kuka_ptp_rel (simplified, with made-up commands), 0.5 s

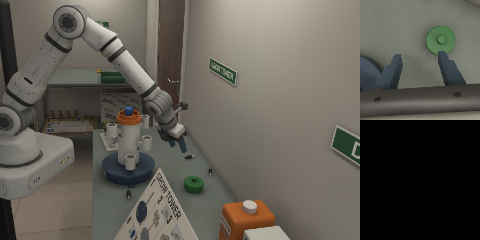R joints -16 30 108 45 31 96, 597 237 985, 21 43 -88, 89 -46 -1, 52. Torso joints 527. Base. Camera 899 -809 1509, -26 90 -36, 95 30 6

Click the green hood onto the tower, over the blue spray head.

PTP_REL {A1 3.35, A2 9.04, A3 -4.44, A4 19.47, A5 -0.52, A6 -21.27}
